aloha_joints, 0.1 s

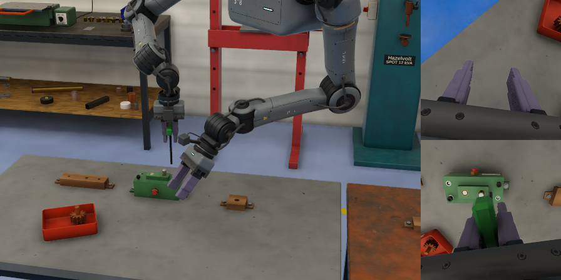R joints 35 52 -80 120 -73 -44 93, 245 -218 203, 0 0 -100, -82 57 1, 22. L joints -23 -6 -27 104 27 -40 162, 388 54 181, 62 -11 -77, -17 -99 0, 52. Torso joints 751. Base. Camera 1119 1274 971, -52 -75 -41, -82 57 0
[-0.409, -0.098, -0.477, 1.807, 0.478, -0.704, 2.830, 0.55, 0.617, 0.914, -1.391, 2.101, -1.279, -0.769, 1.620, 0.23, 0.751, 0.000, 0.000, 0.000]

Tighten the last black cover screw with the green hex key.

[-0.408, -0.098, -0.477, 1.806, 0.478, -0.705, 2.830, 0.55, 0.664, 0.933, -1.417, 2.081, -1.247, -0.734, 1.088, 0.00, 0.751, 0.000, 0.000, 0.000]
